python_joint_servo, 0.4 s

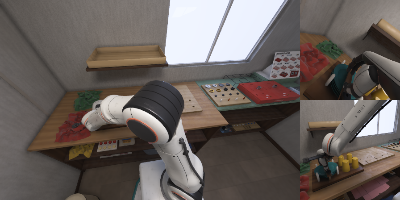R joints -54 18 116 98 -42 -48, 543 435 975, 33 6 -94, 93 15 34, 41, tips 22 37 176, 34 100 178, 9 100 178, -14 57 94, -31 56 84. Torso joints 521. Base. Head -8 45. Camera 22 147 1590, 70 -10 -70, -14 -99 0
arm.servo_j([-0.939, 0.314, 2.030, 1.716, -0.728, -0.832])
arm.gripper.move(0.041)
arm.move_thumb(0.022, 0.037, 0.176)
arm.move_index(0.034, 0.100, 0.178)
arm.move_middle(0.009, 0.100, 0.178)
arm.move_ring(-0.014, 0.057, 0.094)
arm.move_little(-0.031, 0.056, 0.084)
torso.move(0.521)
base.move(0.000, 0.000, 0.000)
head.move(-0.141, 0.780)

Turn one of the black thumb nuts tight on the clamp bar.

arm.servo_j([-0.919, 0.299, 2.056, 1.678, -0.711, -0.820])
arm.gripper.move(0.051)
arm.move_thumb(0.016, 0.027, 0.177)
arm.move_ring(-0.014, 0.057, 0.093)
arm.move_little(-0.030, 0.056, 0.084)
